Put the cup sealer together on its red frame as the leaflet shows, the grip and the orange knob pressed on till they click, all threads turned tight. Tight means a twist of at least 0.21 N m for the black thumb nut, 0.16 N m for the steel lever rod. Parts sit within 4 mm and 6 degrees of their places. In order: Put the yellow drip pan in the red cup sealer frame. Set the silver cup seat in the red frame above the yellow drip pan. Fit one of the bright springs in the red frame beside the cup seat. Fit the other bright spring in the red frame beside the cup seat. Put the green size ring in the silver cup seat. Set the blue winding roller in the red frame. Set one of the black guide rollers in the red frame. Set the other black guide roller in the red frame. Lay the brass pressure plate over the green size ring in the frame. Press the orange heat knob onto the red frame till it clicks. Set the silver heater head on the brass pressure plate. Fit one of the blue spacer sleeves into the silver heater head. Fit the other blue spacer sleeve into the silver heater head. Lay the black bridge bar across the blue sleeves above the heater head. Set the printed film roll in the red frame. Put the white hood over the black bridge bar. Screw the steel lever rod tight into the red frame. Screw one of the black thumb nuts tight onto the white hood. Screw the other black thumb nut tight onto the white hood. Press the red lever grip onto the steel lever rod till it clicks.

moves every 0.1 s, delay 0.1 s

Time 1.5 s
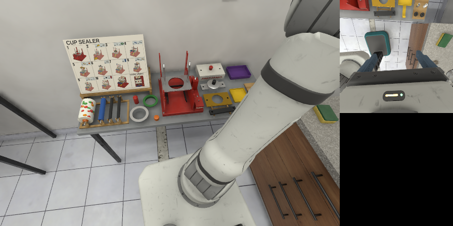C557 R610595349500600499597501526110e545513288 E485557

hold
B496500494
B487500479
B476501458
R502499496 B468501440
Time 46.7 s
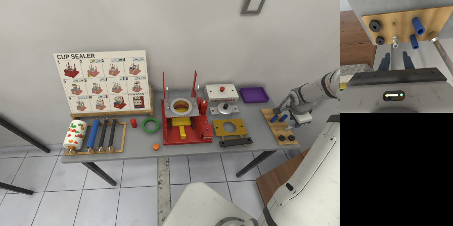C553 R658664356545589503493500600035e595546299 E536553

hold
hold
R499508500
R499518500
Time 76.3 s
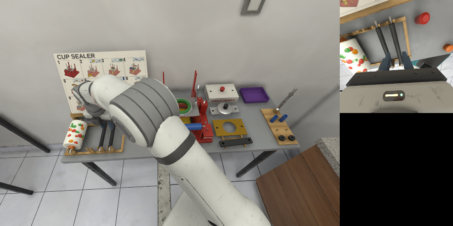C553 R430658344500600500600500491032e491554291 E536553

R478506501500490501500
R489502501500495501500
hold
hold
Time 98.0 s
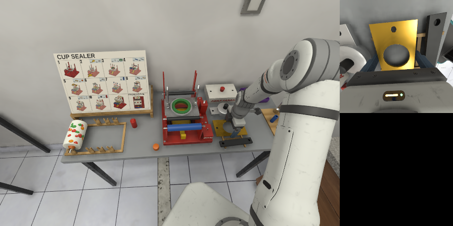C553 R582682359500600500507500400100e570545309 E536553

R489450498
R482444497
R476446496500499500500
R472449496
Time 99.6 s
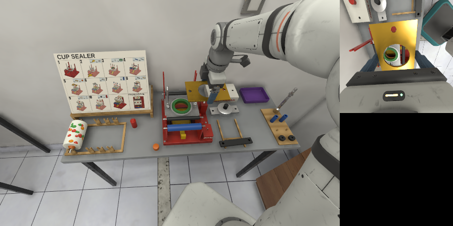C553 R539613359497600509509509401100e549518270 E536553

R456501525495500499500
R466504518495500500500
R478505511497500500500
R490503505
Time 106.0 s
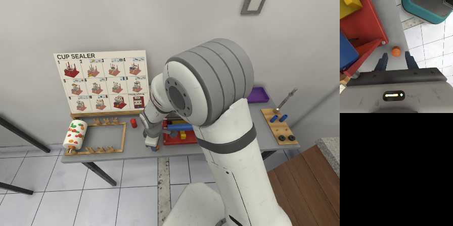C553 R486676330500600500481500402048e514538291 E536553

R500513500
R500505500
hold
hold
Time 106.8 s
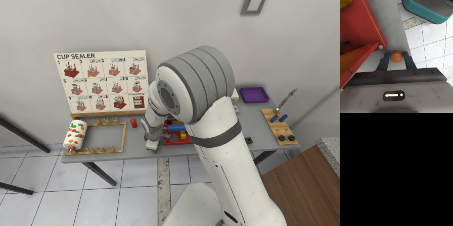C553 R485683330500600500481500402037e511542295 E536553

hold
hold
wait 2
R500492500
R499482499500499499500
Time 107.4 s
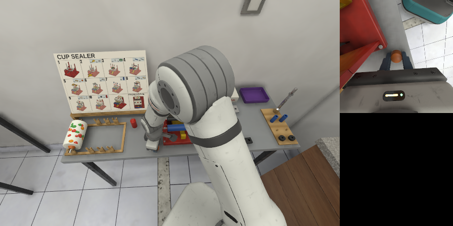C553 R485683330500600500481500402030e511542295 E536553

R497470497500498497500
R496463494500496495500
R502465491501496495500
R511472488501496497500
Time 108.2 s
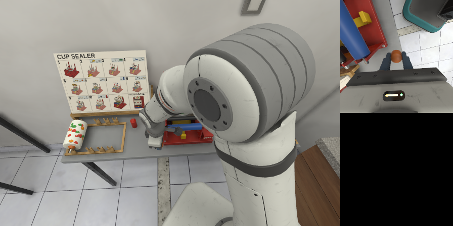C553 R494661324505600501488502401030e523526279 E536553

R549476499500497501500
R550475503500496500500
R550476507500496500500
R550477509501497499500
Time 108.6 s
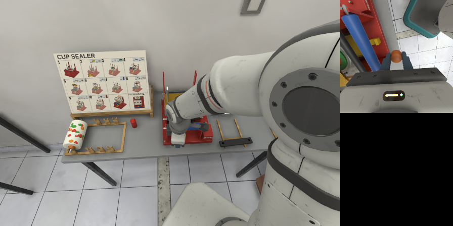C553 R511652322503600502492502400030e538519269 E536553

R551480512501497498500
R551484516501497497500
R548493520501496497500
R543502523500496497500
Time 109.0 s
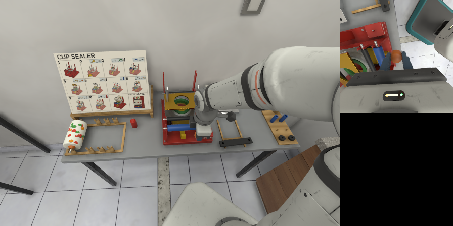C553 R532643327503600503497503400030e547516263 E536553

R535515526499496498500
R528525529498496499500
R515532532498496501500
R504532532498497503500
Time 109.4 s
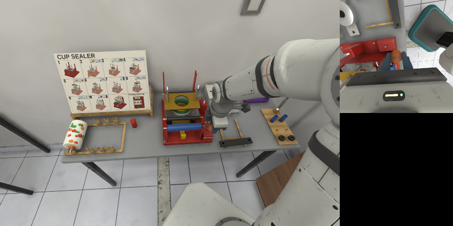C553 R549647338505600502503502400030e551519274 E536553

R496525525499498504500
R494517516500499503500
R496508507
R498502502
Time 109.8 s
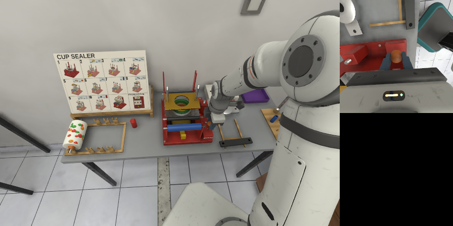C553 R549658348501600500507500400030e551527289 E536553

hold
hold
R499502499
R499504499
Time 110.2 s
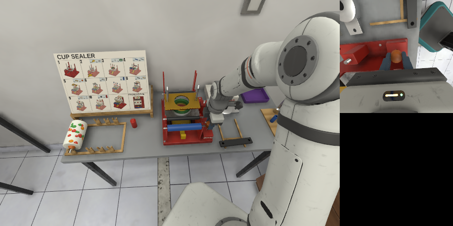C553 R549658348500600500507500400030e551527290 E536553

R500507499
R500509500500500501500
R500511500
R500511500
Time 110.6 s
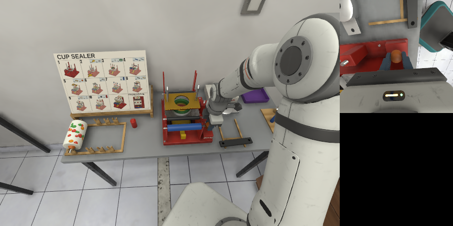C553 R549661348500600500507500400030e551528291 E536553

R500511499
R500509500
R500506500
hold
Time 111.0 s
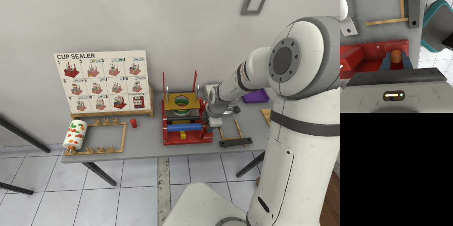C553 R549665348500600500507500400030e551530294 E536553

hold
hold
R500503500
R500506500
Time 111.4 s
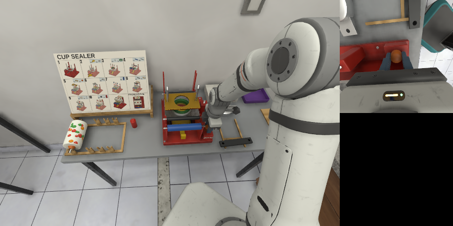C553 R549666348500600500507500400030e551531295 E536553

R500508500
R500509500
R500511500
R500514500
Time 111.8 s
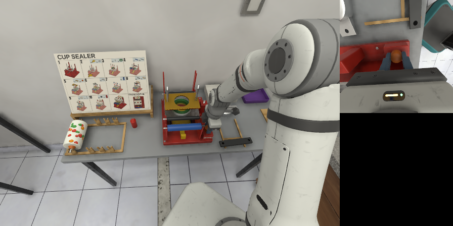C553 R549668349499600500507500400030e551532297 E536553

hold
hold
R499510500
R499506500
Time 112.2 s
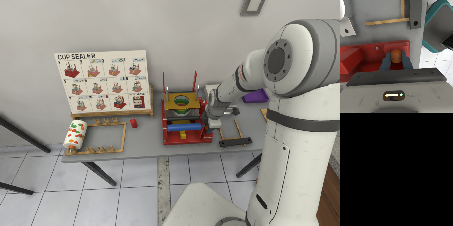C553 R549668349500600501507501400030e551532297 E536553

R499502500
R499499500
R499498500
hold
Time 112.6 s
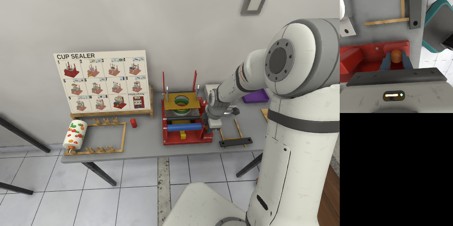C553 R549668348500600500507500400030e551531296 E536553

hold
R500500500
hold
hold
hold
R500500500500500500514
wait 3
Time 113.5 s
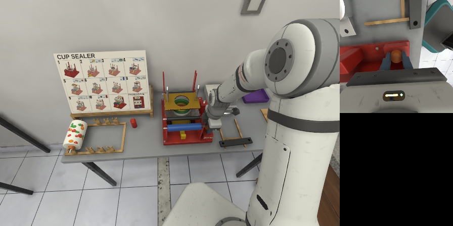C553 R549668348500600500507500400033e551531296 E536553

hold
hold
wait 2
R500492499
R500484500
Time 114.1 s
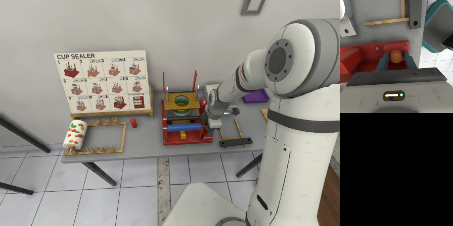C553 R549668348500600500507500400044e551531296 E536553

R501476502500499500500
R504475505
R510482511
R516491517500499501500
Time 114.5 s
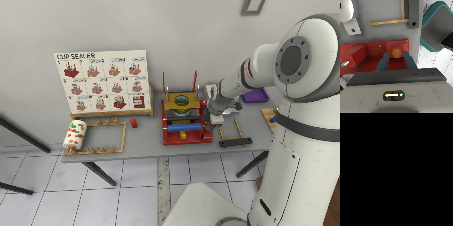C553 R549659349500600500507500400044e552528291 E536553

R524499526501498502500
R530503534502498502500
R533505538
R532506540501499500500
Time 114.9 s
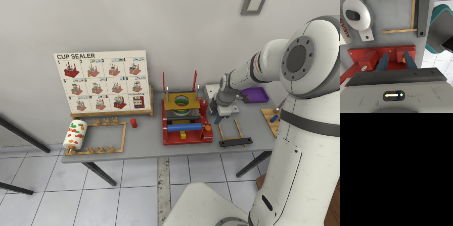C553 R558658359497600502509502400044e557531295 E536553

R532507540500499499500
R531507540499499498500
R530506539499500498500
R527506536499500498500
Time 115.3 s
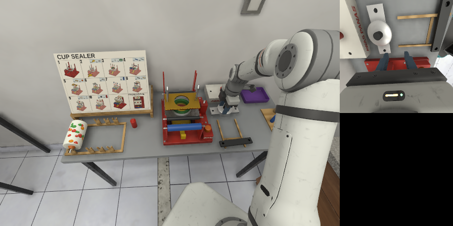C553 R572661376498600501511501401044e563540306 E536553

R521504527
R513503518
R506501508
R502500502
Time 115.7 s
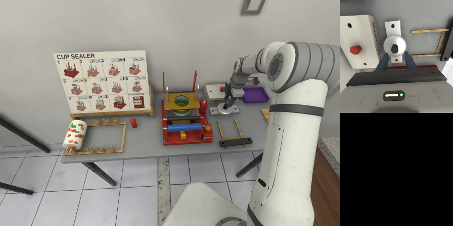C553 R580663388499600499511500401044e567549313 E536553

hold
hold
R500508500
R499517500
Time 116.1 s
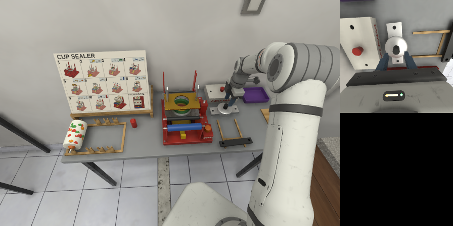C553 R581663389500600500511500401044e568550314 E536553

R499525500
R500526500
R500521499
R500512500
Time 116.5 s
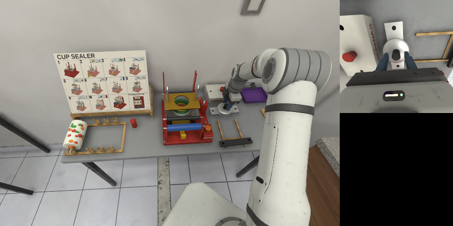C553 R581673389500600500511500401044e568554317 E536553

R500505500
hold
hold
R500499500500499499466
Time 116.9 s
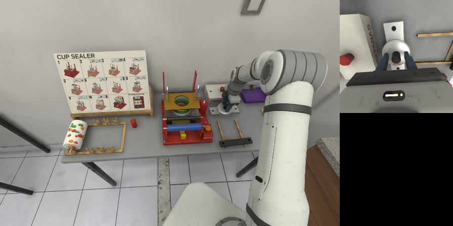C553 R581675389500600500511500401044e569556318 E536553

hold
R499500500500500500500
hold
hold
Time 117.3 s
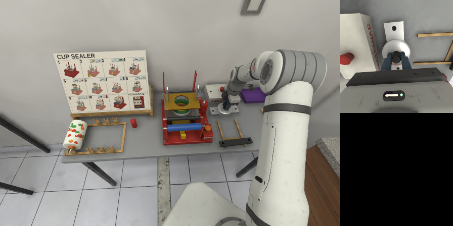C553 R581675389500600500512500401024e568556318 E536553

hold
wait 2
R500492499
R500483499
R498465499
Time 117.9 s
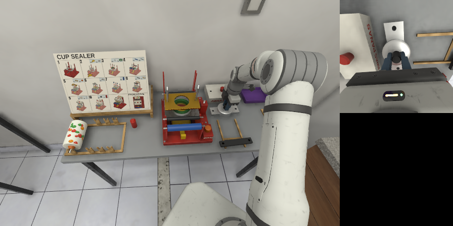C553 R581675388500600499511499401023e568556318 E536553

R496450497
R492442496500500499500
R489443494
R486445494499499500500
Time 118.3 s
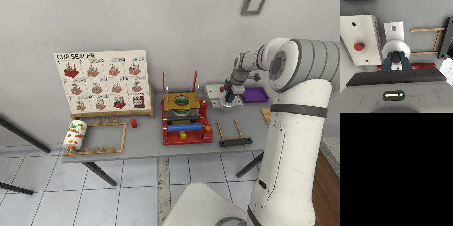C553 R579655387501600499511499401023e566547311 E536553

R484445493499499501500
R482445493499499503500
R479446492499499504500
R478448492498499504500
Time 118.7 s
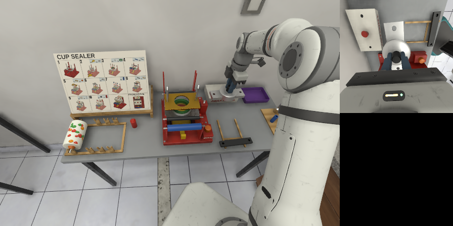C553 R572633384498600498512498401023e562537302 E536553

R476448492497499504500
R474449492497499505500
R472452492498499506500
R468462492499500504500
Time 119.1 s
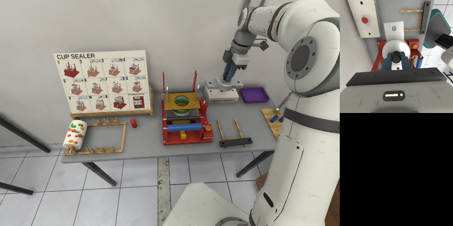C553 R563615381493600494514495401023e559531295 E536553

R463472493501502501500
R456482492502503499500
R450487491503503497500
R448491491503503496500
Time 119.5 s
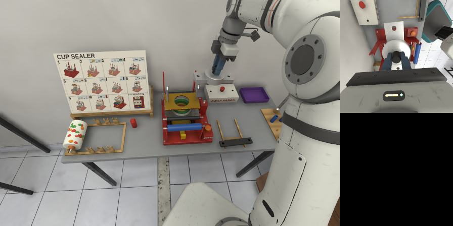C553 R545603378491599495511496401023e553527290 E536553

R447492491503502496500
R450497490503502496500
R453500490502502496500
R465504492501501497500
